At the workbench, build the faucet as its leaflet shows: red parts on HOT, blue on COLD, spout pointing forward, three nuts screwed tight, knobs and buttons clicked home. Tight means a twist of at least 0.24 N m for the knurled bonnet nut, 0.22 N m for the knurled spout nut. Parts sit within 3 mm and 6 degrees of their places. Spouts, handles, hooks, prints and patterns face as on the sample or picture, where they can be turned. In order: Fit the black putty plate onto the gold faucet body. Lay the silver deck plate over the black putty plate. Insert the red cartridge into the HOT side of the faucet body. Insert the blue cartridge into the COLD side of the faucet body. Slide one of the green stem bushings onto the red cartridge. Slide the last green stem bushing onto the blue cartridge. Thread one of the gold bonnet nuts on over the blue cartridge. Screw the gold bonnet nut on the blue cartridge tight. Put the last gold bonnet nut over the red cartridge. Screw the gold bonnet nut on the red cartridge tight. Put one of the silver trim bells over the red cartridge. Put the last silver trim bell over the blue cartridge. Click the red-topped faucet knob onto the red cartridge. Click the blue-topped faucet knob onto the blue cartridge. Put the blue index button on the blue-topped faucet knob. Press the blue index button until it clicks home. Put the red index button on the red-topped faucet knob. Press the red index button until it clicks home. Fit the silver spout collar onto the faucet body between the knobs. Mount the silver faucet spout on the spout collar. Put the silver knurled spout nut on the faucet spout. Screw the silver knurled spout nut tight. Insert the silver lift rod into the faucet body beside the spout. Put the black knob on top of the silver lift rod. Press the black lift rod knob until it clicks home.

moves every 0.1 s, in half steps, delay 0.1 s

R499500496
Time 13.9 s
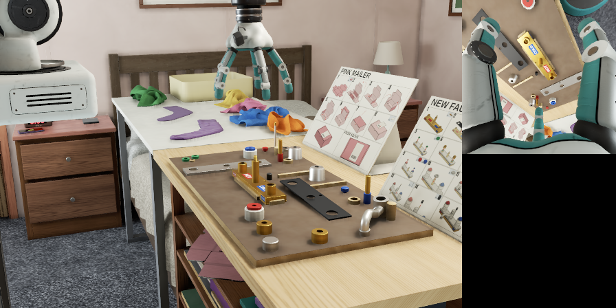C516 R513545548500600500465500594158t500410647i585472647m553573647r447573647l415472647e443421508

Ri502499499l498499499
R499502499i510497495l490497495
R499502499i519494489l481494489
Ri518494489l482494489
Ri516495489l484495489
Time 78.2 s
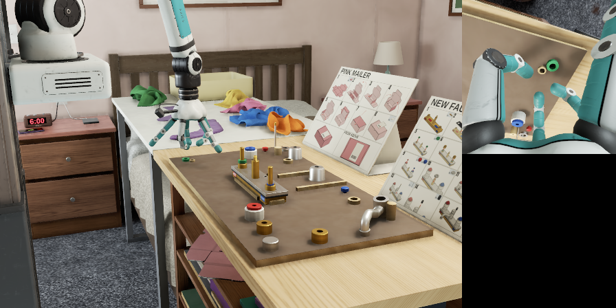C516 R469603636500600499530501596038t500473633i613463630m516522632r484522633l394466635e445448602

R480520517501486499500
R490510507500494500500
R497504500
hold
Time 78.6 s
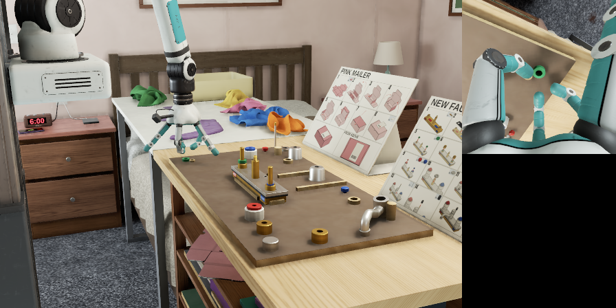C516 R466605638500600500523500597038t500473633i613463630m516522632r484522633l394466635e444450605

hold
R499510499
R499518499
R497526497
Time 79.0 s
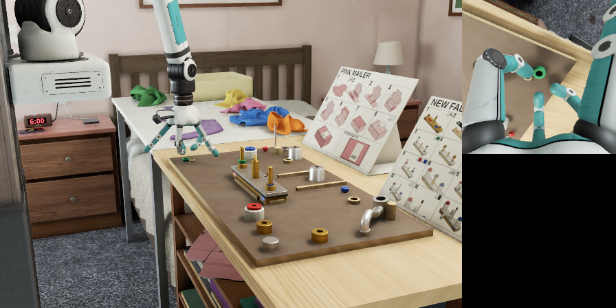C516 R466607638500600500523500597038t500473633i613463630m516522632r484522633l394466635e445451605

R497530497
R499528499
R500522497
R500512497
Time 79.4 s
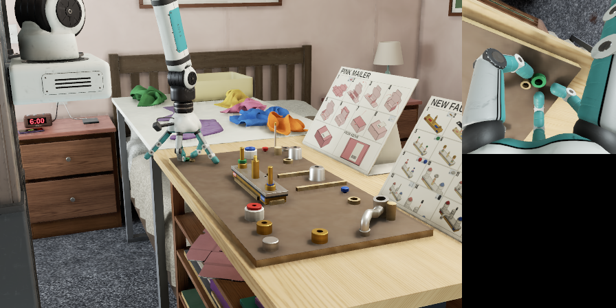C516 R466612638500600500523500597038t500473633i613463630m516522632r484522633l394466635e446456608

hold
Rl495498495
Rl494498495
Rt500502500m499499500r501499500l493497493
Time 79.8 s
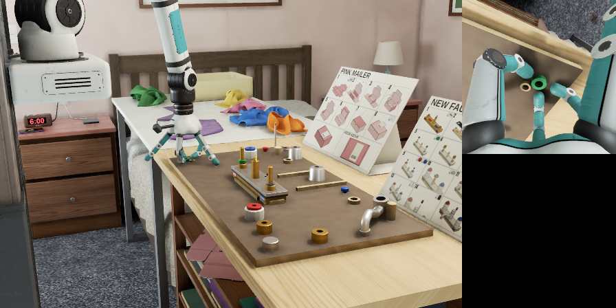C516 R466613638500600499523500597038t500473633i613463630m516522632r484522633l393465634e446456608

R497504497t500505500m497496500r503496500l494498495
hold
Rt500504500m498496500r503496500
R500502497t500504500m498496500r503496500
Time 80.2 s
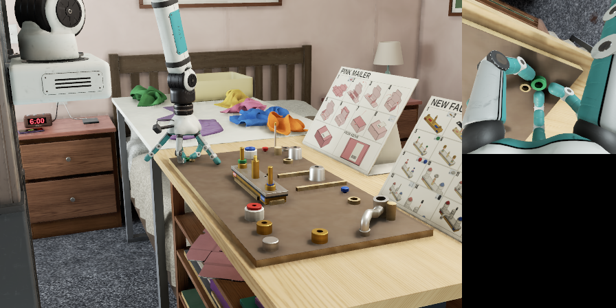C516 R466613638500600500523500597029t500478632i612463630m513518632r487518632l388463630e446456608

Rt500504500m497496500r503496500
Rt500504500r503496500
Rt500504500m497497500r503496500
Rt500500499m499500500r500499500
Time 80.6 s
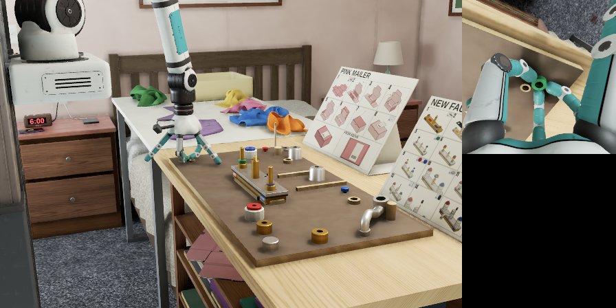C516 R466613638500600500523500597021t500482633i612463630m511515633r489515633l387463629e446456608

Rt500502498i499500501m499498498r501499498l502501502
Rt500504497i496501504m498497497r502497497l505502505
Rt500505497i493502506l506502505
R499500499i493502506m497497498l506502505
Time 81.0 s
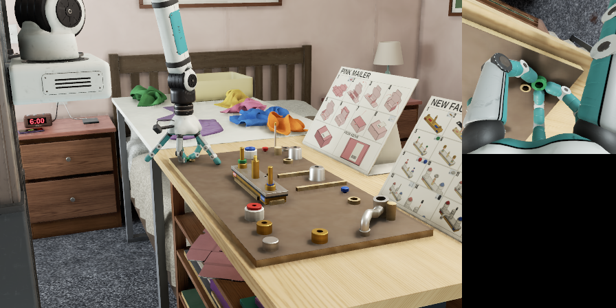C516 R466613638500600500523500597020t500483632i609464633m511514632r489514632l390465632e446456608

R499490499i494502505r503497498l506502505
R499476496i494502505m497496498l506502505
R501450493i494502504l506502505
R506428489l506502504
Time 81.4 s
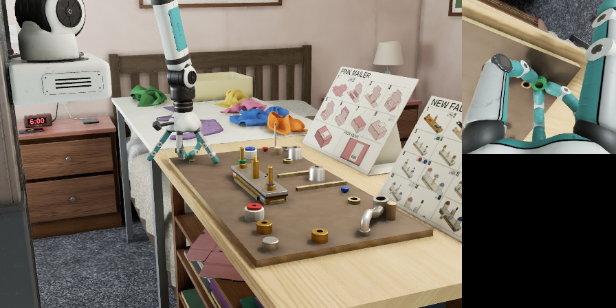C516 R466608638500600500523500597019t500483632i602467639m510514632r490514632l397467637e445452605

R513412476
R522408459i496502503
R536418439500502500500i494502503l504501503
R546436424i495502503l505501503
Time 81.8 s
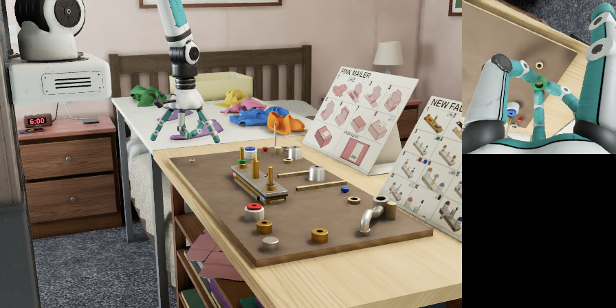C516 R471589630500600500524500597019t500483632i597469642m510514632r490514632l401468641e442437592

R552458413
R555476407500500500500i497501501l500500499
R556492403m497496497l500500499
R557500401i497501501l502501501
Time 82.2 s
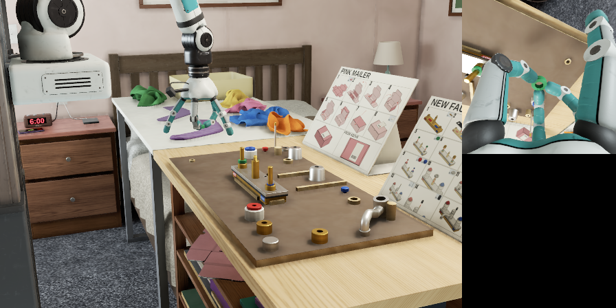C516 R483583611500600501524499597019t500483632i592470644m510514632r490514632l405469642e446431579

R557502401i497501501l505502502
R557502401499502499500
R557504401l504501502
R559504400
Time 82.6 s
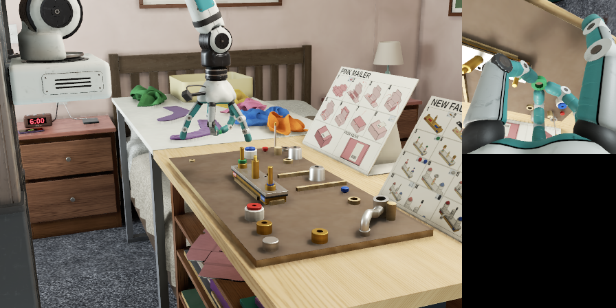C516 R496583591500600501525499597019t500483632i589471645m510514632r490514632l410471644e453431568

R559504400
R557502401
R557504401
R559504403499502499500
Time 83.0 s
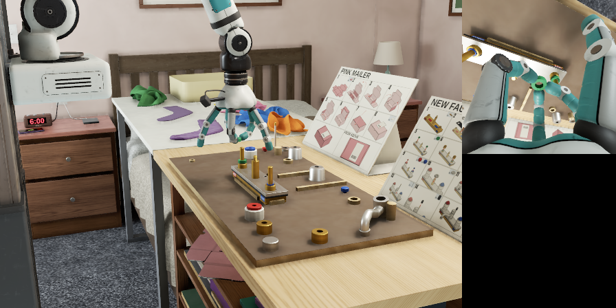C516 R509583570500600501525499597019t500483632i589471645m510514632r490514632l411471645e460433557

R557508401
R555512404
R549518416
R540524432
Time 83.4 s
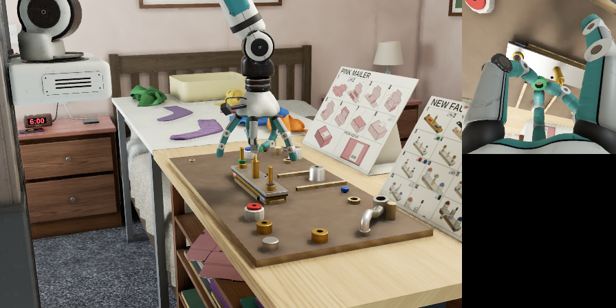C516 R521585550500600501525499597019t500483632i589471645m510514632r490514632l411471645e466438547

R524526456
R512524477
hold
R499504499500502500500
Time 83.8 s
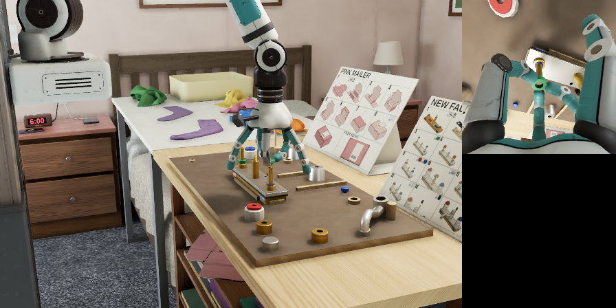C516 R525590544500600500525500597019t500483632i589471645m510514632r490514632l411471645e470442544

hold
hold
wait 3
R499502501
hold
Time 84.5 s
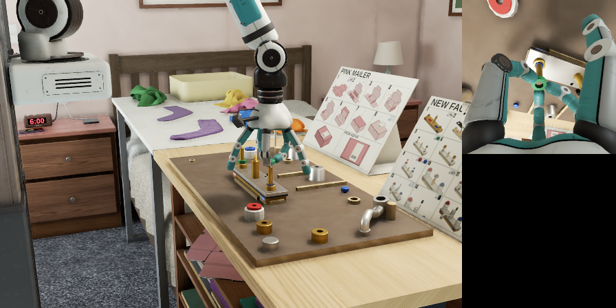C516 R525590544500600500526500596019t500483632i589471645m510514632r490514632l411471645e470442544

hold
hold
R497506497
R496510499
R497514500
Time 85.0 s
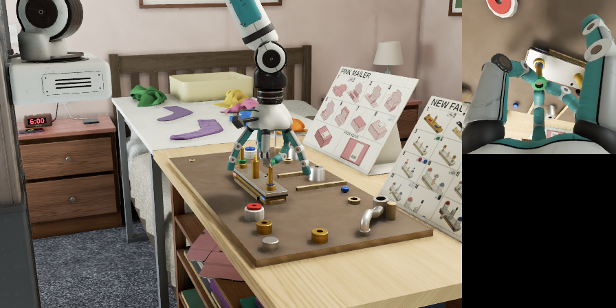C516 R525591544500600500526500596019t500483632i589471645m510514632r490514632l411471645e471443544

R499514499
R499510499m497495496
hold
hold
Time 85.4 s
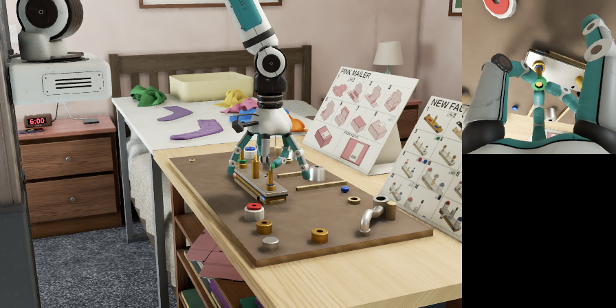C516 R525593544500600500526500596019t500483632i589471645m510514632r490514632l411471645e472444544

hold
R499510499
R499520499
R499534499
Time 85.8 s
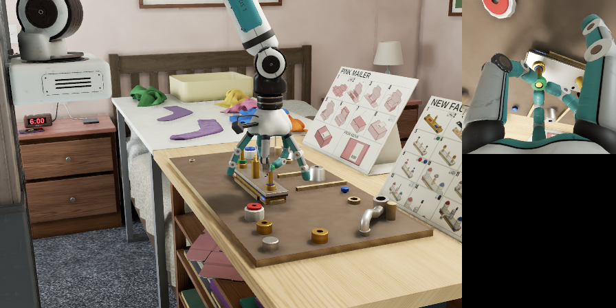C516 R525595544500600500526500596019t500483632i589471645m510514632r490514632l411471645e473445544

R499544499
R497538500
R497526500
R499512499
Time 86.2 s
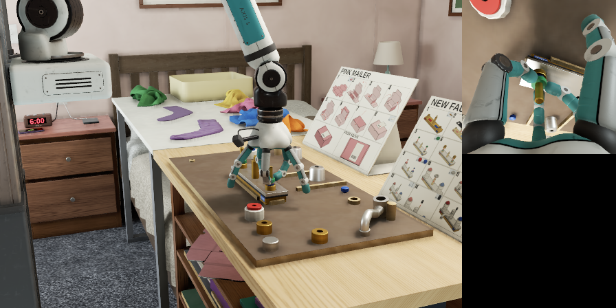C516 R525602544500600500526500596019t500483632i589471645m510514632r490514632l411471645e477450544

R499504499
hold
hold
Rt500502499m499498498r501499499
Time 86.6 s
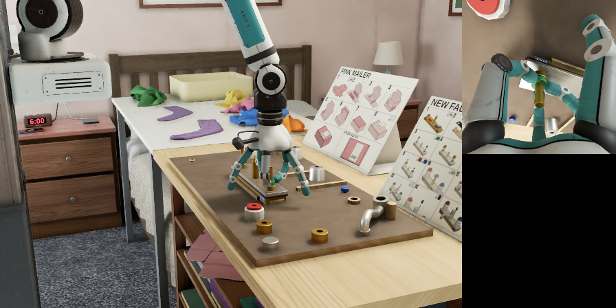C516 R525602544500600500526500596019t500483632i589471645m510514632r490514632l411471645e477450544

R499500499t500501500m500499500r500499500
R499498499t500499500m500501500r500501500
R497496500m500501500r500501500
R497488500t500499499m501501499r499501499
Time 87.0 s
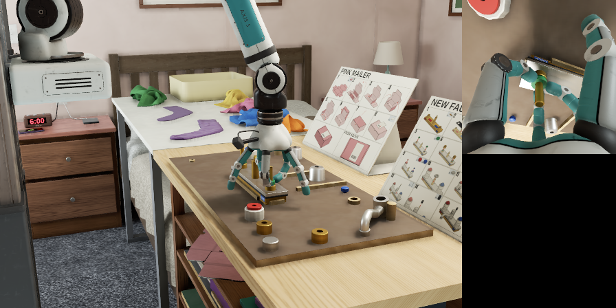C516 R525602544500600500526500596022t500481632i589471645m511515632r489515632l411471645e477450544

R499474499t500498499i502499499r499501499l498500499
R500452497t500494500i503499499m503504500r497504500l497499499
R500430494t500493501i513496493m503505501r496505501l487496493
R503416483t500495501i516495491m503505501l487496492
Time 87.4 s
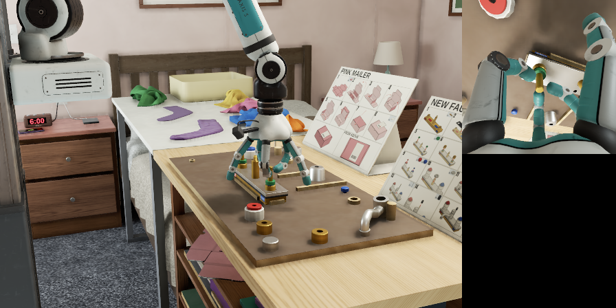C516 R525592544500600500526500596030t500476632i593470643m513518632r486518632l406470643e471443544

R509416469i515495490l488496492
R516444451i511496491l490497492
R519480442i505498496l490497492
R512510458l492497493
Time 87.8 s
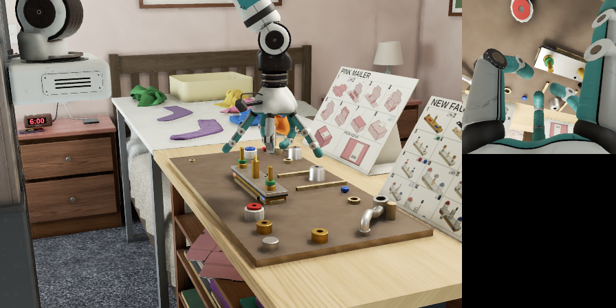C516 R528580535500600500526500596036t500474633i606465635m515521632r485521633l393465634e466437539

R504522482
R499516496i504499496
hold
R497500500i503499497
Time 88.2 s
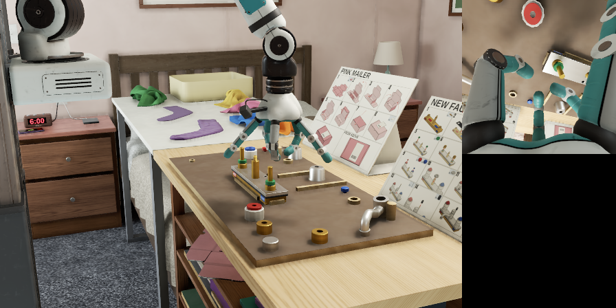C516 R529582533500600500526500596036t500474633i611464631m515521632r485521633l388463629e468439538

hold
Rr500501500
Rt500493506i497501503m505506506r496507506l503501503
Rt500477513i488504509m516522515r484522515l512504509
Rt500453516i479507515m527537516r473537516l521507515
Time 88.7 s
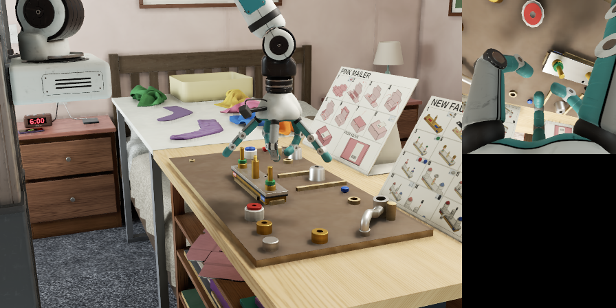C516 R529582533500600500526500596052t500466639i609464632m520527639r480528639l391464632e468439538

Rt500446508i477508514m532544508r468543508l523508514
Ri483506509m522531500r478530500l517506509
Rt500479497m513519497r487518497
Ri496501502
